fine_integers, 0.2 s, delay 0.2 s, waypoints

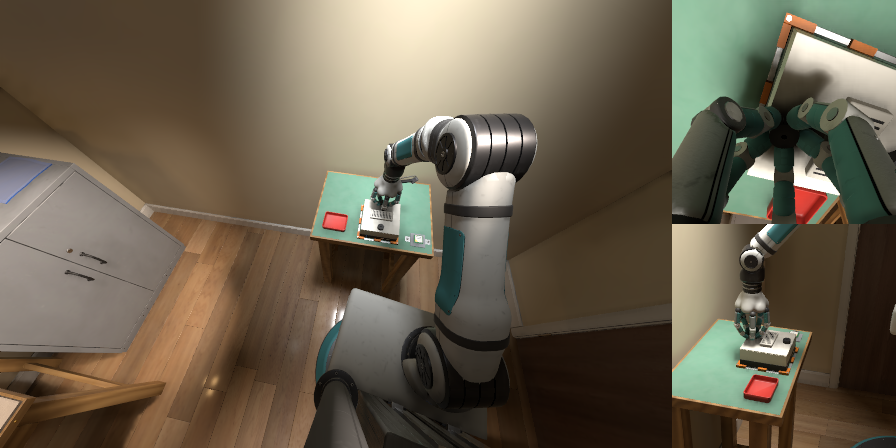R 589 194 83, 0 0 -100, -89 45 0, 20, tips 0 -18 146, 17 -5 146, 11 14 146, -11 15 147, -17 -5 146. Camera 6 209 834, 48 16 -86, 31 -95 0
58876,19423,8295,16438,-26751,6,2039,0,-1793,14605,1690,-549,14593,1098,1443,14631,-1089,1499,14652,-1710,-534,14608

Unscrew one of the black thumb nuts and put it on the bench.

58910,19436,8266,23193,-21141,29,2395,0,-2002,14625,1889,-650,14620,1239,1596,14653,-1071,1575,14643,-1789,-528,14604
